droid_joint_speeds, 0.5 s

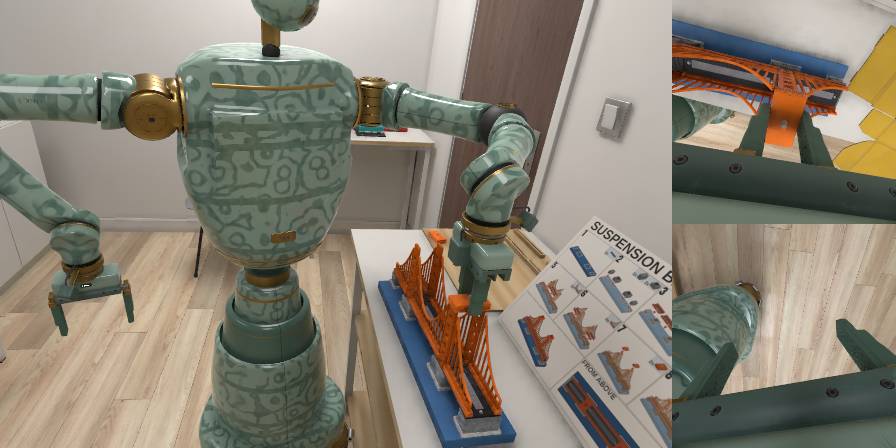R joints -6 101 -57 138 41 -47 85, 152 -398 790, 0 0 -100, 0 -100 0, 110. L joints 97 35 -93 86 122 -105 159, 546 197 973, 1 3 -100, 97 -25 0, 31. Torso joints 325. Base. Camera 965 -249 1376, -81 38 -44, 40 92 5

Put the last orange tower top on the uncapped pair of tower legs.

[0.00, 0.00, 0.00, 0.00, 0.00, 0.00, 0.00, 0.00, 0.01, 0.00, 0.00, 0.00, 0.01, -0.01, 0.00, 0.59, 0.000, 0.000, 0.000, 0.000]
